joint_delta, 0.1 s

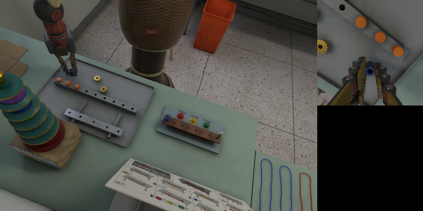R joints 37 29 43 86 1 22 -61, 457 -314 47, 0 1 -100, 40 -92 -1, 15. Torso joints 340. Base. Camera 1016 -1 743, -53 8 -84, -6 99 13

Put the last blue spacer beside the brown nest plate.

R495457488526499531496485 B500500500
